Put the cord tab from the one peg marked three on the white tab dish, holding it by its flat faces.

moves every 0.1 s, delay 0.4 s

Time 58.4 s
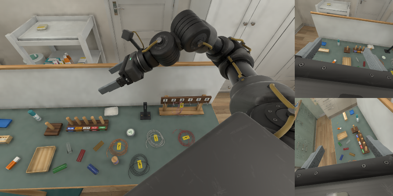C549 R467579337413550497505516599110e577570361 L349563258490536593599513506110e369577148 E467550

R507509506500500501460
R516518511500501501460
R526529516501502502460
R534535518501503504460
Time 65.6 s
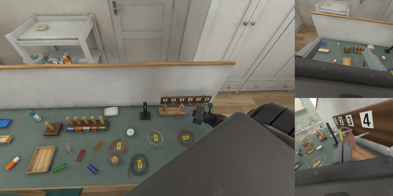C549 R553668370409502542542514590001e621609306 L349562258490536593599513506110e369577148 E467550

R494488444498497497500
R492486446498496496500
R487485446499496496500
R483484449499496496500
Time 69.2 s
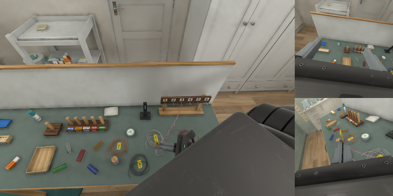C549 R513650308407527525529513595001e630598303 L349562258490536593599513506110e369577148 E467550

hold
Re496499510
Re493498517
Re491498520
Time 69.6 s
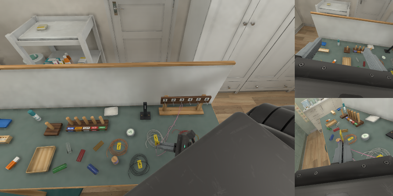C549 R513650308407527525529513595001e630598303 L349562258490536593599513506110e369577148 E467550

Re491499518
Re491499517
Re491499517
Re490500516
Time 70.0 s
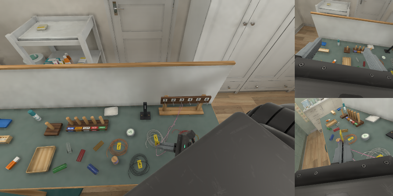C549 R513650308407527525529513595001e629598307 L349562258490536593599513506110e369577148 E467550

Re490500516
R499500500499500500500e490501514
R490500496498502500500
R479500490496504500500
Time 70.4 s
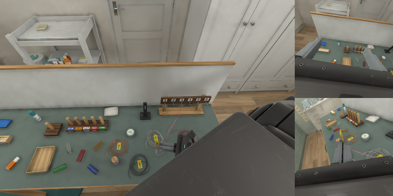C549 R513650308407527525529513595001e625597314 L349563258490536593599513506110e369577148 E467550

R464500488493507500500
R453500490490510500500
R448500497488513500500
R449500503486514500500
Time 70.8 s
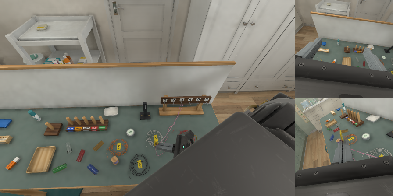C549 R512650307407528525530514594001e621599318 L349562258490536593599513506110e369577148 E467550

R454500510486514499500
R458500515487514499500e450535489
R462499519487514500500
R464498523486514500500
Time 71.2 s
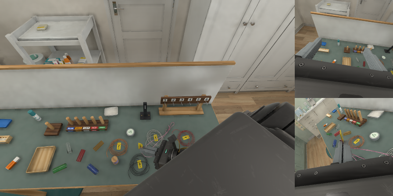C549 R492650305412532535544528586001e609617312 L349562258490536593599513506110e369577148 E467550

R468498525486514499500
R470497527486514499500
R473497529487514500500
R474496531487514500500e455506506
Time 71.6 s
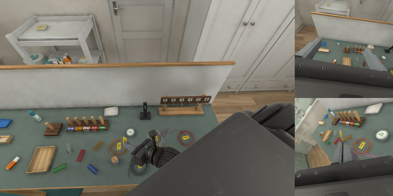C549 R475650311419539544559543569001e589632307 L349563258490536593599513506110e369577148 E467550

R476497532487514500500e456502509
R477497532486514499500e457499510
R478498534486514499500e461497511
R479498533486514500500e465495511
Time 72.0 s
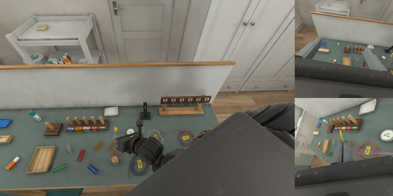C549 R463649323429549551570554547001e571638306 L349563258490536593599513506110e369577148 E467550

R479499533487514500500e470497505
R478499534487514500500e470499496
R477501534487514500500e465502485
R477503534487514500500
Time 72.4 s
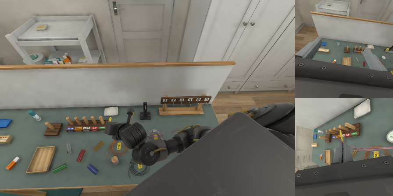C549 R454648336439559553577560521001e554638310 L349563258490536593599513506110e369577148 E467550

R476505534486514500500
R475506534486514500500
R474509534487514500500
R473512536487514500500
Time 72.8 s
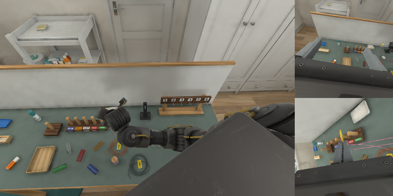C549 R445648350450569552579562494001e540638309 L349562258490536593599513506110e369577148 E467550

R474517537487514500500
R476523537487514500500e456470509
R485532535488513499500e471474516
R496540531489512500500e482479519
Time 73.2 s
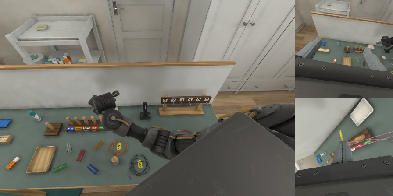C549 R435651364460579547575558467001e520635303 L349562258490536593599513506110e369577148 E467550

R510546522490511500500
R519548514492509501500
R522545507495506500500
R519538503
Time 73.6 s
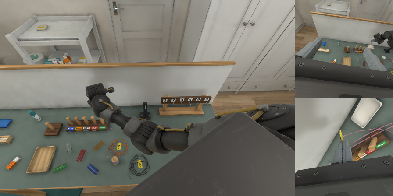C549 R427660376468586539568550446001e502624306 L349563258490536593599513506110e370577148 E467550

R515530501
R512525500
R508517500
R504511499
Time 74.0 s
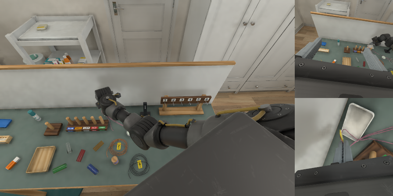C549 R432679382472591532560542432001e501621310 L349562258490536593599513506110e369577148 E467550

R502505500
hold
hold
hold
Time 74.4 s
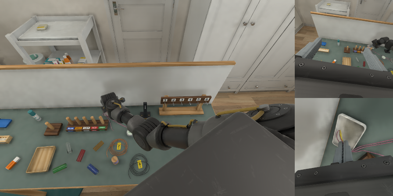C549 R437690383472591532560542432001e503623310 L349562258490536593599513506110e369577148 E467550

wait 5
R500500500500500500513
hold
hold
hold
hold
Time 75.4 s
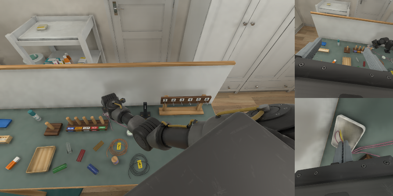C549 R438691383472591532560542432001e504623310 L349562258490536593599513506110e369577148 E467550

R501498499
R501495498
R503490497
R505484495500500500531
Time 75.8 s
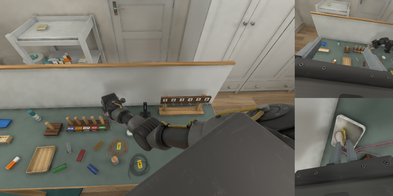C549 R438691383472591532560542432014e504623310 L349562258490536593599513506110e369577148 E467550

R507477493
R508470491
R509465491e509509491
R509464491
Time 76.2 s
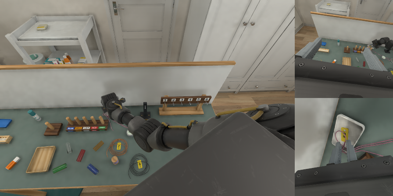C549 R438689382472591532560542432014e505624308 L349562258490536593599513506110e369577148 E467550

R506467492
R505476494500500500500
R504485497
hold
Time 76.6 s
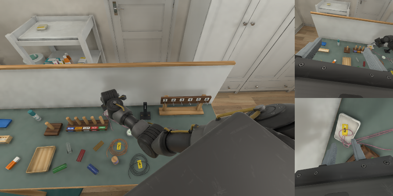C549 R441677379472591532560542432045e509629305 L349562258490536593599513506110e369577148 E467550

R500498500
hold
hold
hold
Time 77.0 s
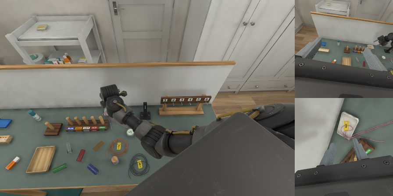C549 R443667376472590532560543432045e512630305 L349562258490536593599513506110e369577148 E467550

hold
hold
hold
hold
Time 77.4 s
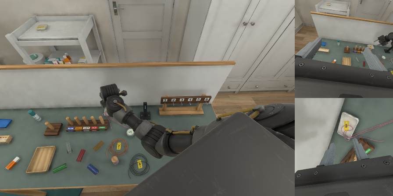C549 R443666376472591532560542432045e512630305 L349562258490536593599513506110e369577148 E467550

hold
hold
hold
hold
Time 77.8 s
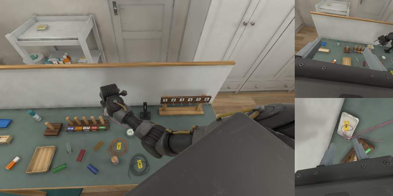C549 R443666376472591532560542432045e512630305 L349562258490536593599513506110e369577148 E467550

hold
hold
hold
hold
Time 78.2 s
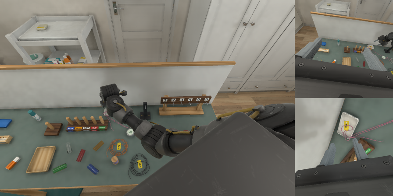C549 R443666376472591532560542432045e512630305 L349562258490536593599513506110e369577148 E467550

done
